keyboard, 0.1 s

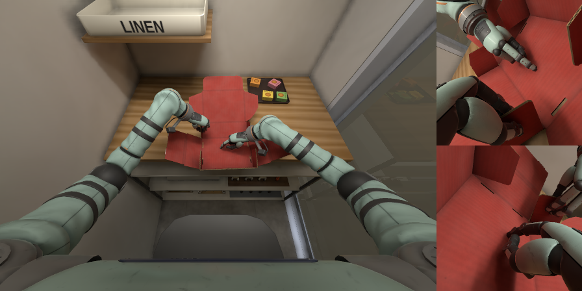R 68 566 349, -9 100 2, -96 -10 28, 0, tips 27 66 79, 27 92 102, 5 34 53. L -72 509 404, -5 98 19, -100 -4 -5, 0, tips 11 -33 104, 16 -43 105, 3 -43 105. Base. Head 0 52. Camera 1390, 0 84 54, 100 0 0

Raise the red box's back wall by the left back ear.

L> f3 s7 i3
